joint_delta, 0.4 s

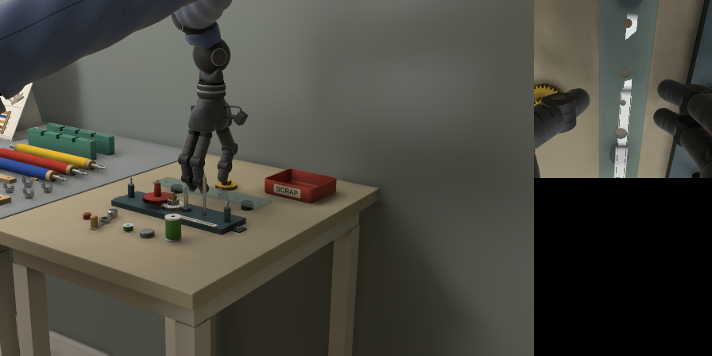R joints 119 22 -122 97 -67 24 -27, 805 -95 50, -1 0 -100, -99 -15 1, 63, tips 0 -44 176, 15 42 178, -15 42 178. Torso joints 549. Base. Camera -244 -1187 506, 72 64 -29, 67 -74 2

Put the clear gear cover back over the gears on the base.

R499500500501502496501501t500500500i500500500m500500500 B500500500
